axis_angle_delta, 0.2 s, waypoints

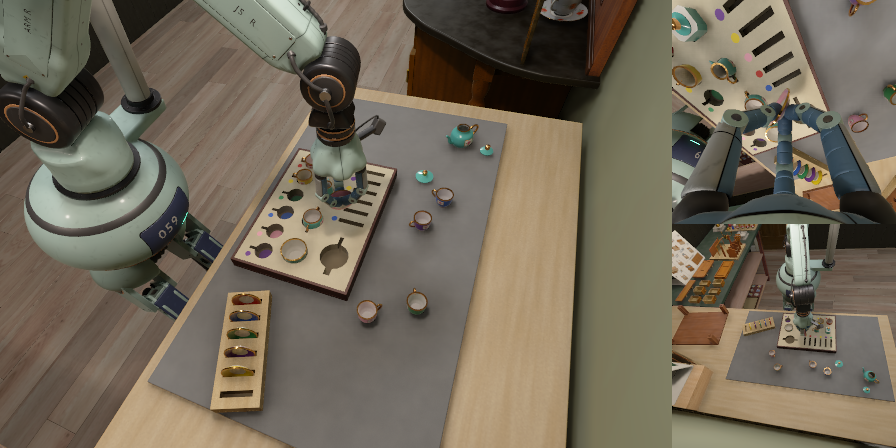R 453 85 125, -2 -1 -100, 52 -86 0, 1, tips 0 -10 146, 6 5 145, -6 5 145. Base. Camera 660 -344 682, -28 53 -80, 93 36 -8

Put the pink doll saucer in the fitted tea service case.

position: 0.7 4.3 -1.2; rotation: 0.00 0.00 -1.00 21.5; gripper: 0.0; thumb: 0.0 1.1 -0.6; index: -1.1 -0.8 -0.7; middle: 1.0 -0.8 -0.7
